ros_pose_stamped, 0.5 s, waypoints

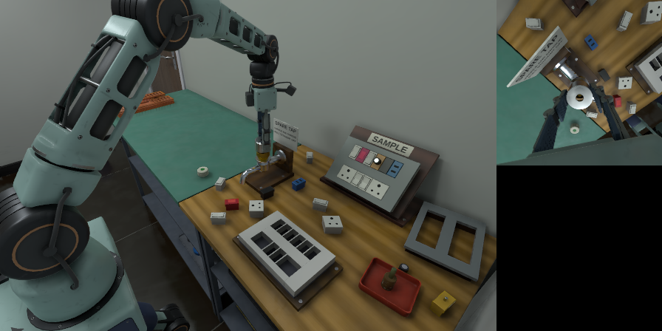R 600 174 159, 0 -1 -100, -46 -89 1, 51. Base. Camera 130 -399 560, 48 68 -55, 80 -60 -4
pose: {position: {x: 0.5996, y: 0.1741, z: 0.1593}, orientation: {x: 0.972, y: -0.237, z: 0.003, w: 0.005}}
gripper: {position: 0.0510}
base: {forward: 0.0000, left: 0.0000, turn_left: 0.000}

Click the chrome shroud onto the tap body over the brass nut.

pose: {position: {x: 0.5989, y: 0.1736, z: 0.1464}, orientation: {x: 0.971, y: -0.237, z: 0.003, w: 0.005}}
gripper: {position: 0.0419}
